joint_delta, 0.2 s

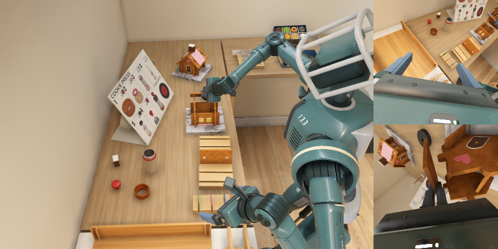R joints 100 52 -116 110 -141 82 -139, 548 -337 152, 60 -48 -64, -22 67 -71, 7. L joints -25 59 72 133 -75 91 -6, 318 374 318, 65 -40 -65, -51 -86 2, 110. Torso joints 431. Base. Camera 217 917 1092, 24 -71 -66, -96 -29 -4

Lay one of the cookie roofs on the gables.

R488488498501493506517501 B500500500
